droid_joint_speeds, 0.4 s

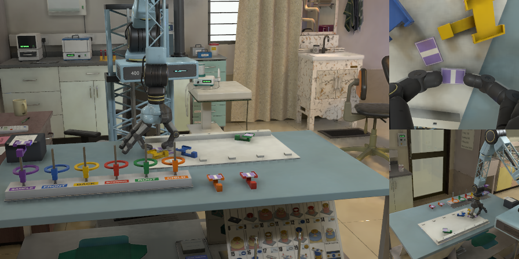R joints 1 42 -4 128 6 10 77, 546 -43 15, 0 -3 -100, 6 -100 3, 33, tips 0 -31 158, 30 123 158, 0 25 160, -30 123 158. Torso joints 603. Base. Camera 2092 -330 524, -93 26 -27, 27 96 -1

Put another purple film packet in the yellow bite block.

[0.13, -0.08, -0.04, 0.05, 0.11, 0.04, 0.07, 0.88, 0.000, 0.010, -0.003, 0.000, -0.023, 0.018, 0.000, -0.011, -0.002, 0.000, -0.026, 0.018, 0.000, 0.000, 0.000, 0.000]
